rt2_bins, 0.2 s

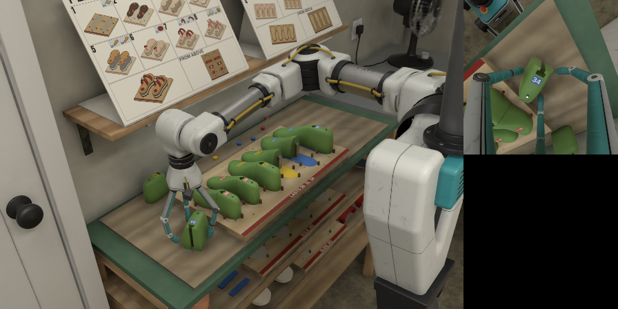R 528 72 39, 0 0 -100, 91 42 0, 78, tips 0 -48 200, 38 22 199, -38 22 199. Base. Camera -148 606 785, 59 -61 -53, -74 -67 -5

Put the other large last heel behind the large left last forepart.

0 128 128 128 128 128 128 148 128 128 128 126 127 128 130 127 128 128 128 128
